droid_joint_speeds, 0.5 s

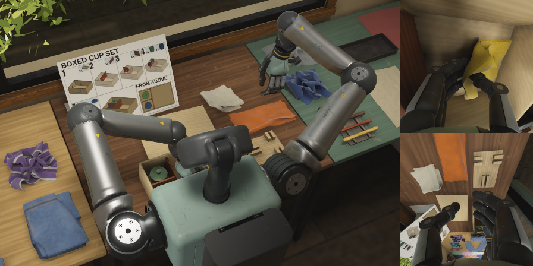R joints 152 57 -145 93 -85 40 -67, 486 -428 258, 0 22 -98, -100 -1 -1, 24, tips 0 -22 145, 23 20 146, 0 20 146, -23 20 147. L joints 106 4 -112 117 -49 -1 -68, 362 -107 36, 0 -28 -96, 1 -96 28, 1, tips 0 11 143, 23 -4 145, 0 -8 147, -23 -3 145. Torso joints 613. Base. Camera -522 378 1554, 55 -30 -78, -42 -91 5

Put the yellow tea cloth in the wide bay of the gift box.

[0.00, 0.00, 0.00, 0.00, 0.00, 0.00, 0.00, 0.81, 0.000, 0.000, 0.000, 0.000, 0.000, 0.000, 0.000, 0.000, 0.000, 0.000, 0.000, 0.000, 0.02, -0.04, 0.00, -0.02, -0.04, 0.03, 0.02, 0.87, 0.000, 0.025, 0.007, 0.000, -0.029, 0.004, 0.000, -0.030, 0.003, 0.000, -0.028, 0.005, 0.000, 0.000, 0.000, 0.000]
